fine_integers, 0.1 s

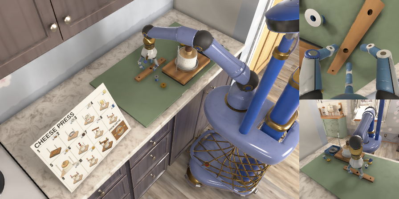R 592 164 47, 0 0 -100, 100 -1 0, 64, tips 0 -40 147, 35 20 147, -35 20 147. Base. Camera -229 1039 1231, 43 -45 -78, -74 -68 -1
59163,16414,4660,-22348,-22074,-7,6374,0,-3958,14665,3462,2020,14711,-3460,1995,14714,0,0,0

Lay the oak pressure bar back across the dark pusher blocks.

59176,16439,3332,-22355,-22072,-14,5418,0,-3661,14615,3067,1822,14563,-3065,1798,14567,4,10,0
